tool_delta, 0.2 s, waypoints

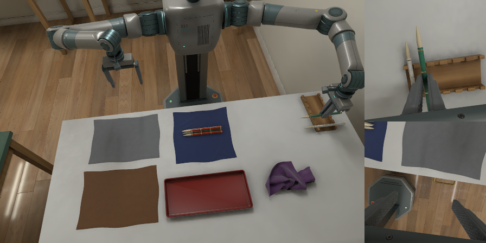R -323 861 743, 0 100 0, -99 0 -11, 128. L 651 1000 610, 0 100 0, -11 0 99, 11. Base. Camera 1934, -5 86 51, 100 6 0

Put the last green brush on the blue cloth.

R500500500 L556502485500500500497 B500500500
